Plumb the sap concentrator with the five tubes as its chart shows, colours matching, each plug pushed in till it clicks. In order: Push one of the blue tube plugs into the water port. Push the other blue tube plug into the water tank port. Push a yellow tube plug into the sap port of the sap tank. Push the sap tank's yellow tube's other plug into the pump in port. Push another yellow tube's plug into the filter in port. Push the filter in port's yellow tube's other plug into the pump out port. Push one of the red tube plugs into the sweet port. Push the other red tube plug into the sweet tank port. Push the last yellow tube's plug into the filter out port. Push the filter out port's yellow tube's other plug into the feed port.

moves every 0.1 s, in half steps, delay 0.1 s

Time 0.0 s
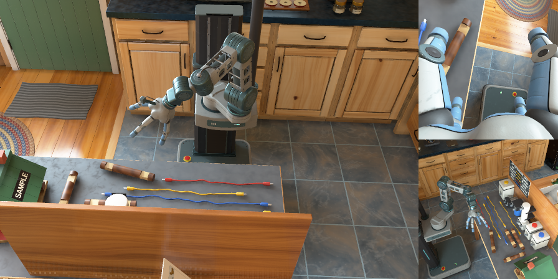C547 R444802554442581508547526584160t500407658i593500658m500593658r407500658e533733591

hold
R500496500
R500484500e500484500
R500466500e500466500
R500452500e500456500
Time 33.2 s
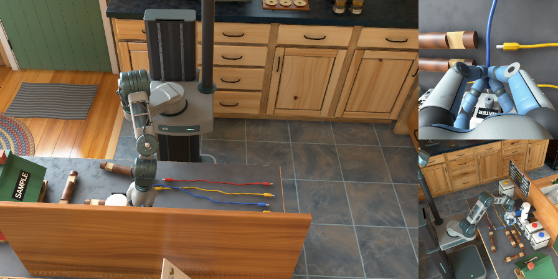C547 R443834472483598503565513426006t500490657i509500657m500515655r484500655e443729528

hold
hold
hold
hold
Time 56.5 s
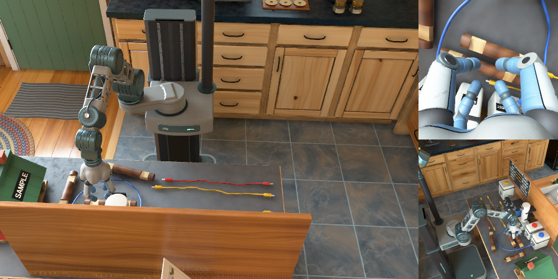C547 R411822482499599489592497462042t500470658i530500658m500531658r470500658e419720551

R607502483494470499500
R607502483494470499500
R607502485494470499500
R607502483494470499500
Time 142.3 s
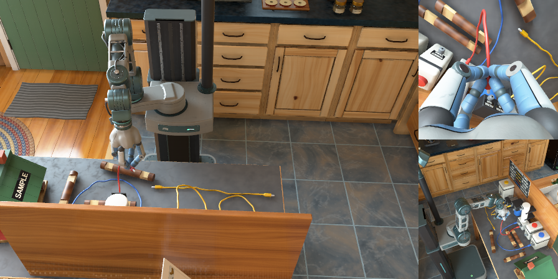C547 R431793492502598478597493477006t500490657i512500658m500515655r484500654e424710576

R436510481505538498500
R437512479505538498500e488512473
R435514479503538497500e483518469
R433520478505538498500
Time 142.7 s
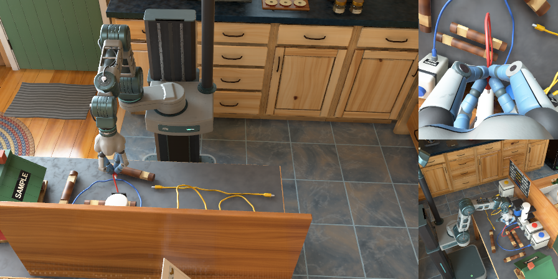C547 R416795488498599483585492448005t500491656i512500658m500515655r484500654e421712569

R434530471505538498500
R440544463508536497500
R452564460510528498500
R467584455510518498500
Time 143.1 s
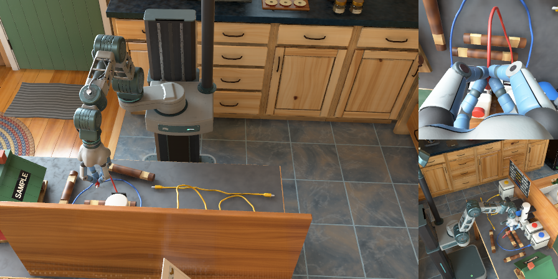C547 R405804482497599489572494431005t500491656i512500658m500515655r484500654e417718556

R483592460512510498500
R490592467513504499500
R495586476513502499500
R499580482514504497500
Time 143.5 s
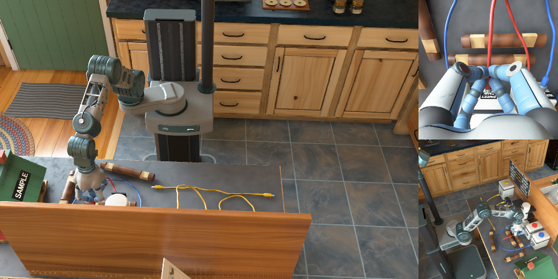C547 R402823475499600500568500427005t500491656i512500658m500515655r484500654e415728539

R501564487512504498500
R501546492509502500500
R500522496
R500508500
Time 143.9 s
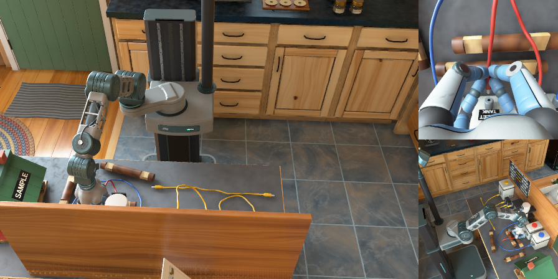C547 R402834473500600507567505426005t500491656i512500658m500515655r484500654e415735531

hold
hold
hold
R497498486502498501500
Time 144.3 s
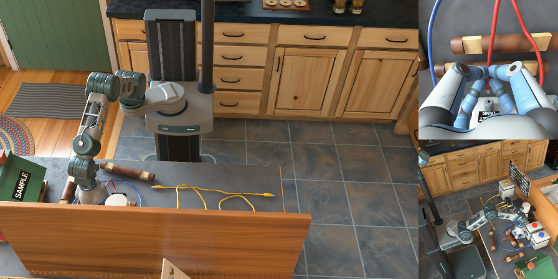C547 R402834473500600507567505426005t500491656i512500658m500515655r484500654e415735531

R498498475503496499500e498524480
R499500471
R500502476
R500504480
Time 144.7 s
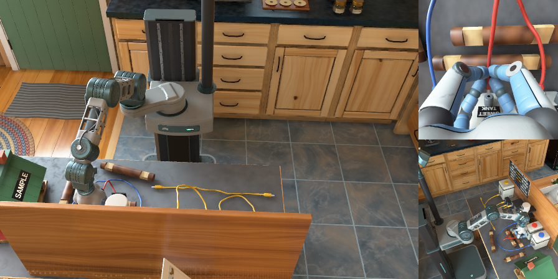C547 R402834468500600508568505427005t500491656i512500658m500515655r484500654e415739527

R500508485
R498508488
R500506491
R500502489
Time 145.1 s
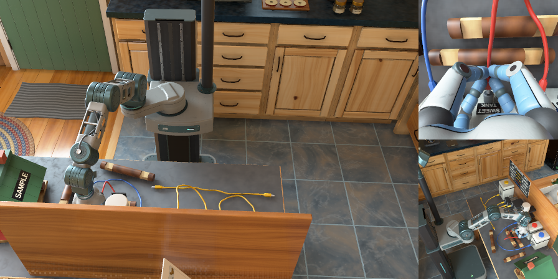C547 R401835465500600508568506427005t500491656i512500658m500515655r484500654e415741524

R501498487
R500498491
hold
hold
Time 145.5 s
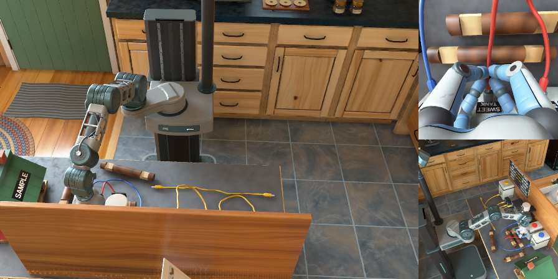C547 R401835464500600508568506427005t500491656i512500658m500515655r484500654e415742523

R500496491
R500496485
R499498482491500500500
R499498482484500502500
R500494480
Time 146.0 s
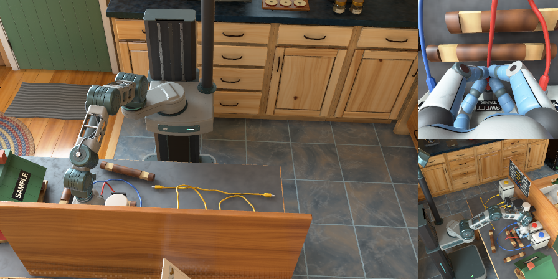C547 R401835463500600506568504427005t500491656i512500658m500515655r484500654e415741524

R499492478495500502500
R500490476497500501500
R499488478m500464472
R500486476
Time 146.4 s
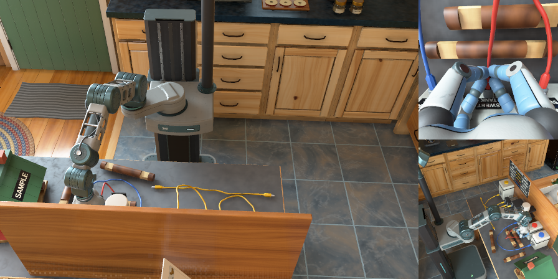C547 R401835462500600505568504427005t500491656i512500658m500515655r484500655e415742523

R500486476
R500490476
R499494478m500464471
R499496482
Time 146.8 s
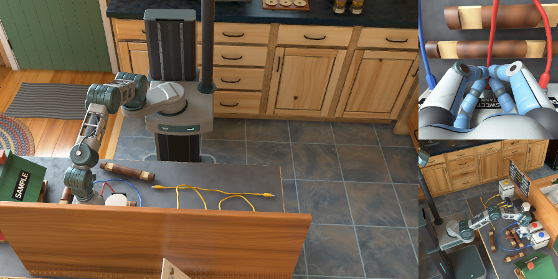C547 R401835462500600505568504427005t500491656i512500658m500515655r484500655e415742523

R500498489
R501498494
R499498497
hold
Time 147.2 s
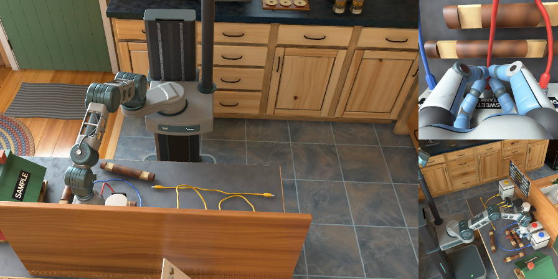C547 R401835462500600503568503427005t500491656i512500658m500515655r484500655e415741524

hold
R501498498t500527480i458500464m500465472
Rt500518487i469500476m500473481r526500482
Rt500499497i493500492m500493495r507500495
Rt500485501i511500499m500508502r493500502
Rt500483502i514500500m500511502r490500503
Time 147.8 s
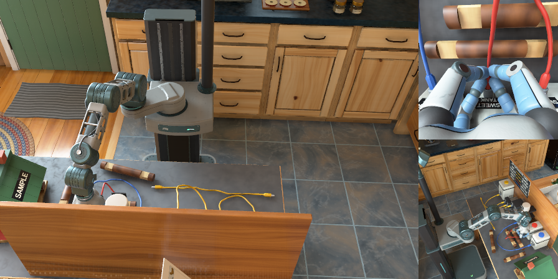C547 R401835462500600503568503427007t500490654i511500655m500516655r483500655e415741524

Rm500512503r489500503
Rt500495501i507500502m500511503r491500503
R501490498t500495500i507500501m500516502r488500501
R502474505m500516501r489500500
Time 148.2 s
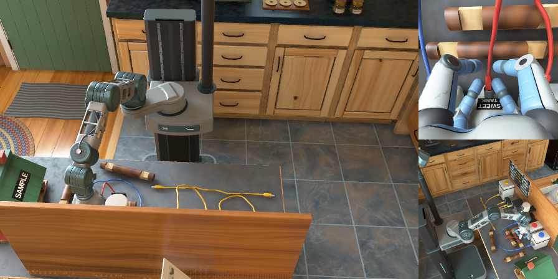C547 R401835463500600503568502427031t500474657i526500657m500524657r473500658e415740525

R506456516498506499500m500514501r492500500
R511438529496514498500m500510501r501500500
R519440541494522499500m500502500r505500500
R527454544491530500500m500494499
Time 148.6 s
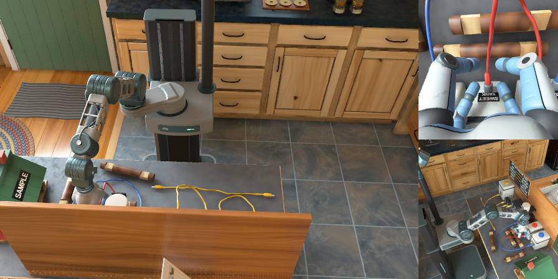C547 R403825467500600500563500423050t500470657i531500658m500538658r465500658e416731534

R532468542490536498500m500492499
R533474540488538497500
R534476543488538497500
R536480544491538496500
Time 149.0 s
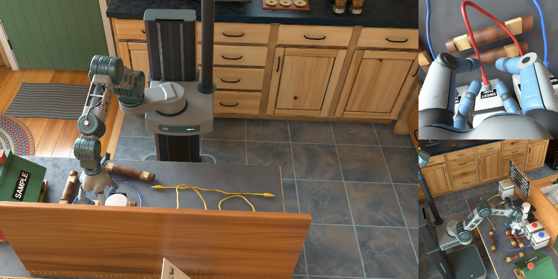C547 R409819475499600491541492409042t500470657i531500658m500531657r469500658e418722547

R536488544493538495500e509478554
R534496543494538493500
R536500544495538491500
R537506545496538489500
